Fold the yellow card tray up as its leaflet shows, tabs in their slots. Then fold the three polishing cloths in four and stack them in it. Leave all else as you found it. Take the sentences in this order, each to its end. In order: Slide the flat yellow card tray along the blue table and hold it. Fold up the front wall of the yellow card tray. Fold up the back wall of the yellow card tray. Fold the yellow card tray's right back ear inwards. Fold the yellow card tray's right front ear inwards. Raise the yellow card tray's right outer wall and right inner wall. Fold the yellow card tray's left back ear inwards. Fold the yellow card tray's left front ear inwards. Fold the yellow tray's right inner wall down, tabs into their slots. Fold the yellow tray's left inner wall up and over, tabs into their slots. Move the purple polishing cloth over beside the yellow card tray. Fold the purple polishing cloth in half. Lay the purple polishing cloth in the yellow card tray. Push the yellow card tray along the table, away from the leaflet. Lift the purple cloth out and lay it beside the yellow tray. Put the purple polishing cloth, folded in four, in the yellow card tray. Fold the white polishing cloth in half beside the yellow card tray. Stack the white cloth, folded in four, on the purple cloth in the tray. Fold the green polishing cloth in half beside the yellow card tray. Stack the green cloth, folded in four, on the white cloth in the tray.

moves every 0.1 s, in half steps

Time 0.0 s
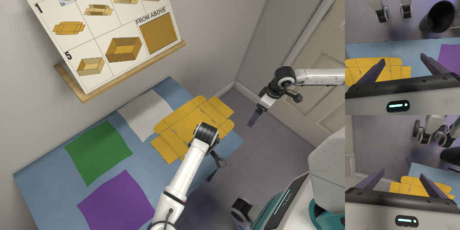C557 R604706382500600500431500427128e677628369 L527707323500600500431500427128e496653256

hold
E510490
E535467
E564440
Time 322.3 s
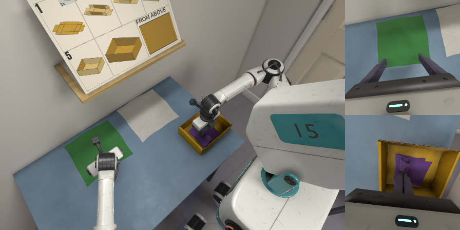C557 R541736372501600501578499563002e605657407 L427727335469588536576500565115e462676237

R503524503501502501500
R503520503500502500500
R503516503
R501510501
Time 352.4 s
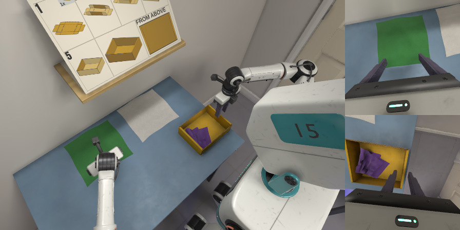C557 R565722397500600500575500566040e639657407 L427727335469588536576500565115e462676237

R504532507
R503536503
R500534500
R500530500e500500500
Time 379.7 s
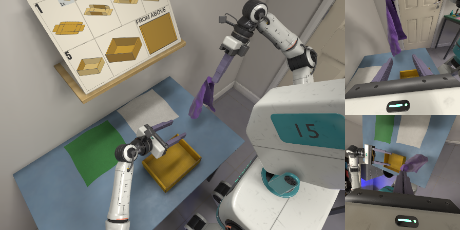C557 R543653389466589469565546560001e627638405 L509695359568543560567500425071e464687246

R500500500478554482500
R500500500480554483500
R500500500481554482500
R500500500480552481500
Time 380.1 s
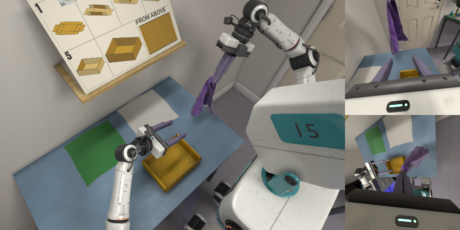C557 R543653389465589469589542520001e628637404 L509695359568543560567500425071e464687246

R500500500481548482500
R500500500484544485500
R500500500486534489500
R500500500489524492500
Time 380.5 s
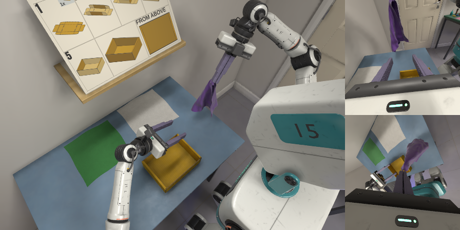C557 R543653389465588468594533489001e629636403 L509695359568543560567500425071e464687246

R500500500496512496500e504492496
R500500500
R500500500500500500500
hold
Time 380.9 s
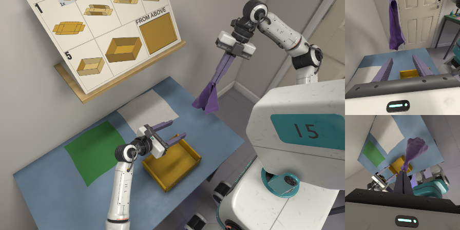C557 R543653389465588469594531485001e629635403 L509695359568543560567500425071e464687246

hold
hold
hold
hold
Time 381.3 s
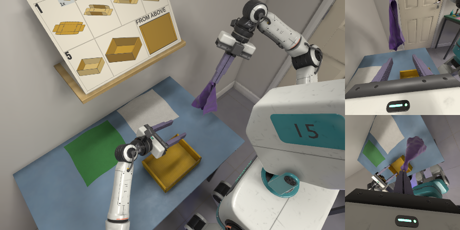C557 R543653389465588469594531485001e629635403 L509695359568543560567500425071e464687246

hold
hold
hold
hold
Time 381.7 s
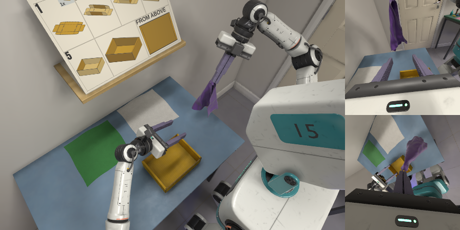C557 R543653389465588469594531485001e629635403 L509695359568543560567500425071e464687246

hold
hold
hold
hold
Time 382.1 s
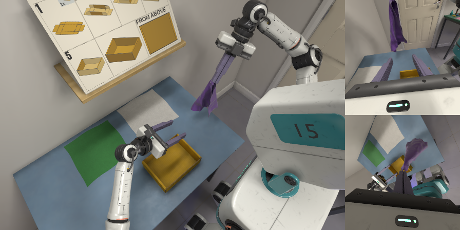C557 R543653389465588469594531485001e629635403 L509695359568543560567500425071e464687246

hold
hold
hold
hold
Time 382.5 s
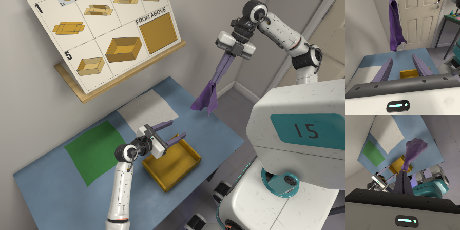C557 R543653389465588469594531485001e629635403 L509695359568543560567500425071e464687246

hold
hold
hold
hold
